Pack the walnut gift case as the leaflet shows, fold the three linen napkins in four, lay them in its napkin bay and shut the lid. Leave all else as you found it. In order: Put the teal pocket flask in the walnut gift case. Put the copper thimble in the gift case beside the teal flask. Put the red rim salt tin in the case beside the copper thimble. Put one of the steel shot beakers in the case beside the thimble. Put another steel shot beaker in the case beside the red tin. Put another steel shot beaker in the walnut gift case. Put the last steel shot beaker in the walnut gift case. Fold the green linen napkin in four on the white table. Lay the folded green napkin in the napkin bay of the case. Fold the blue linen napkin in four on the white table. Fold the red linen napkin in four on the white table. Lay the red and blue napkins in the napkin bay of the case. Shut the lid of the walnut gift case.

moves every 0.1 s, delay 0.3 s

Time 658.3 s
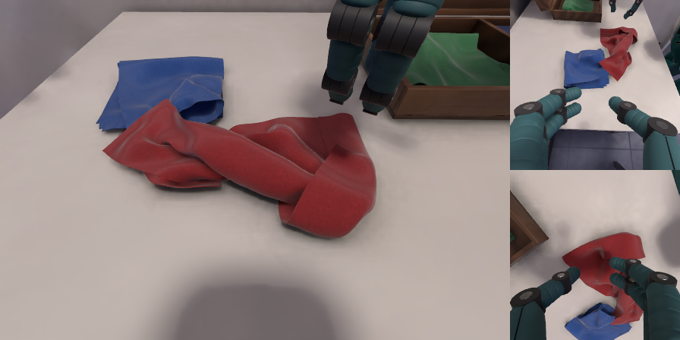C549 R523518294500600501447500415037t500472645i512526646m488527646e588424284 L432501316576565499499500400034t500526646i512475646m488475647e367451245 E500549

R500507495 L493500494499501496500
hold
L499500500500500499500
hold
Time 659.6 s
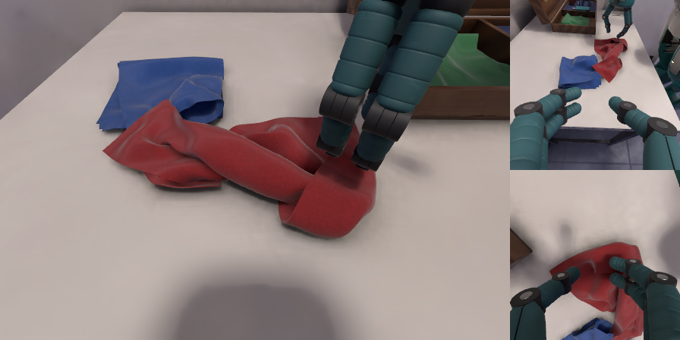C549 R523525291500600501444500417037t500472645i512526646m488527646e586428287 L427501312582557499498500400034t500526646i512475646m488475647e366452241 E500549

R500509500
R500508500
R500506500
hold
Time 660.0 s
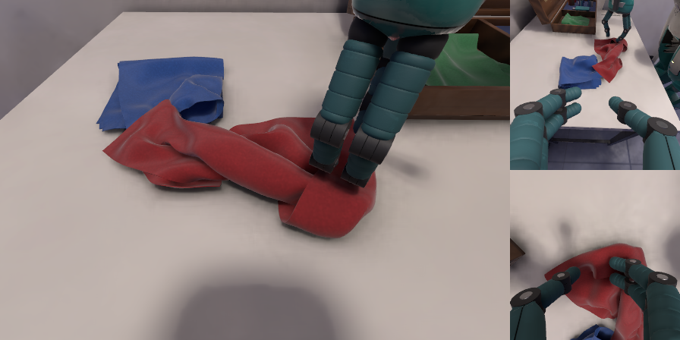C549 R523529291500600501444500417037t500472645i512526646m488527646e585431288 L427501312582557499498500400034t500526646i512475646m488475647e366452241 E500549

R500501501
hold
hold
hold
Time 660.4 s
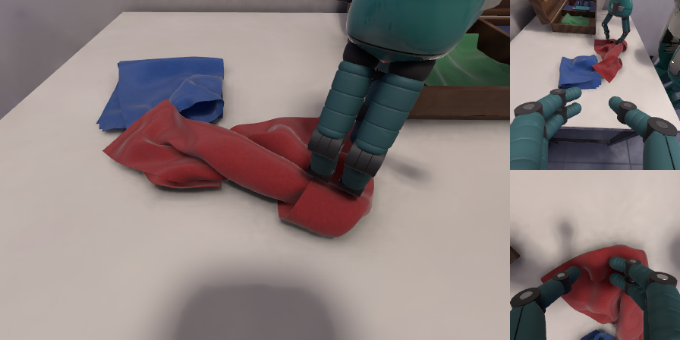C549 R523531291500600501444501417037t500472645i512526646m488527646e585432288 L427501312582557499498500400034t500526646i512475646m488475647e366452241 E500549

R499500499t500503500i500496500m500497500
R499500498t500504500i500495500m500496500
hold
R499500499t500504500i500495500m500496500
R499500499t500504500i500495500m500496500
R499500498t500504500m500496500
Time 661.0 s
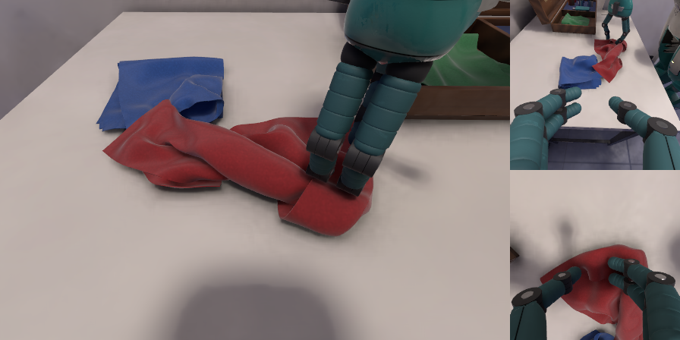C549 R522531291500600501444500417031t500475645i512523646m488524646e584432288 L427501312582557499498500400034t500526646i512475646m488475647e366452241 E500549

Rt500504500i500495500m500496500
R499500499t500504500i500495500m500496500
R499500499t500504500i500495500m500496500
R499500498t500504500i500495500m500496500
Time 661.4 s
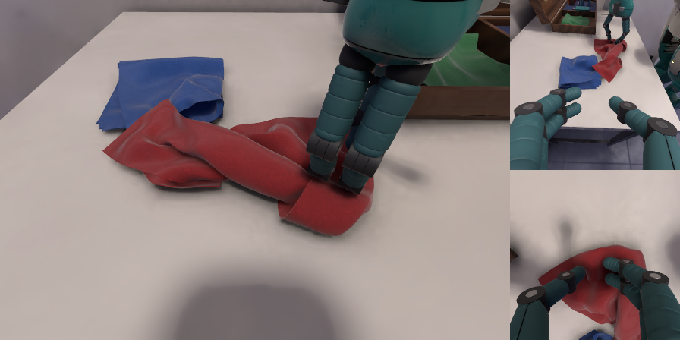C549 R522531290500600501444501417022t500480645i512518646m488519646e584432288 L427501312582557499498500400034t500526646i512475646m488475647e366452241 E500549

R499500498t500504500i500495500m500496500
R499500498t500504500i500495500m500496500
Rt500504500i500495500m500496500
R499500499t500504500i500495500m500496500
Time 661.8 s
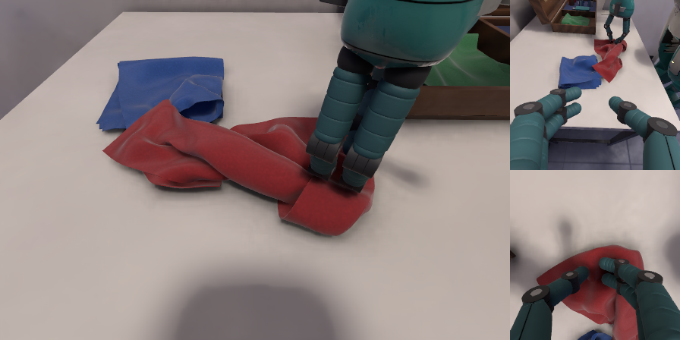C549 R522531289500600501444501417012t500485645i512512647m488515646e584432289 L427501312582557499498500400034t500526646i512475646m488475647e366452241 E500549

Rt500504500i500495500m500496500
Rt500504501i500495500m500496501
Rt500504501i500495500m500496501
Rt500505500i500496500m500495500
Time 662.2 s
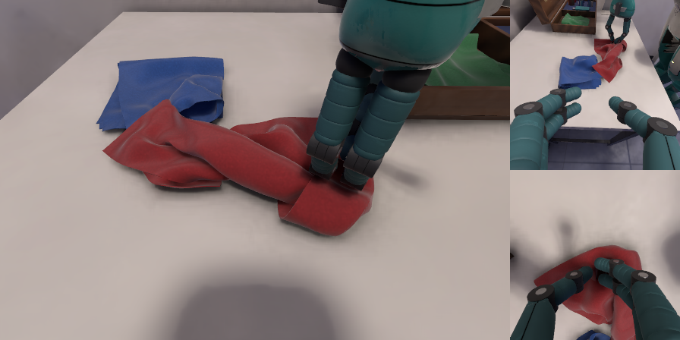C549 R521531289500600501444501417002t500490645i512506647m488510646e583432289 L427501312582557499498500400034t500526646i512475646m488475647e366452241 E500549

Rt500506499m500494499
Rt500506499m500493499
Rt500510495i500491496m500492496
Rt500519489i500484492m500485492
